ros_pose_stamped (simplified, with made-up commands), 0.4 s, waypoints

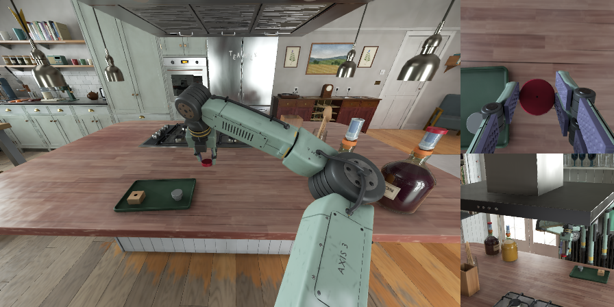R 676 293 159, 43 17 -88, 36 -93 0, 40. Base. Head 21 28. Camera 241 32 442, 82 32 -47, 36 -93 0
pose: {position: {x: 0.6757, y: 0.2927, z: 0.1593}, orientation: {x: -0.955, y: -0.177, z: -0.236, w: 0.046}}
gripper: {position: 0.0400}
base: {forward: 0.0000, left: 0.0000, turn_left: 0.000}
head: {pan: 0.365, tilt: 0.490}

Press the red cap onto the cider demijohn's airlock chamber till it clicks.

pose: {position: {x: 0.7100, y: 0.1552, z: 0.2161}, orientation: {x: -0.967, y: -0.093, z: -0.238, w: 0.020}}
gripper: {position: 0.0343}
head: {pan: 0.363, tilt: 0.490}
